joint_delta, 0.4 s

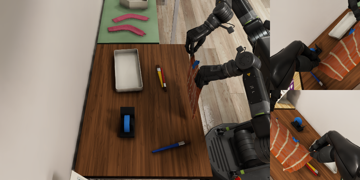R joints 151 46 -107 126 87 -63 67, 442 -98 275, 19 8 -98, 93 31 21, 0, tips 16 42 125, 25 49 125, 5 47 125, -10 43 56, -22 42 51. L joints 115 47 -66 127 77 -89 62, 440 110 272, 19 -8 -98, -93 30 -21, 0, tips 14 -45 124, 23 -51 126, 3 -46 124, -10 -43 56, -22 -42 51. Torso joints 183. Base. Camera 746 867 1078, -2 -68 -74, -100 4 -1

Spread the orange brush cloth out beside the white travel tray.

R501461532510542474547501t502523490i495489495m500489493r500500500l501500501 L503556530532570484488500t504479490i497512495m503508496r500500500l500500500 B500500500
